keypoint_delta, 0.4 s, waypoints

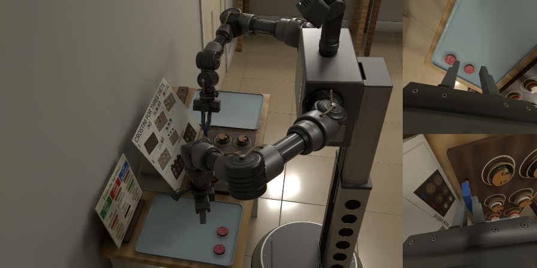R -47 1255 1515, -9 91 -41, 98 0 -21, 11. L -62 1210 998, 0 100 0, -14 0 99, 42. Base. Camera 1346, -3 65 76, 100 5 0

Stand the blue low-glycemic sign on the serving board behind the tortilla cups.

R501506500504501498495501500 L500500500 B500500500
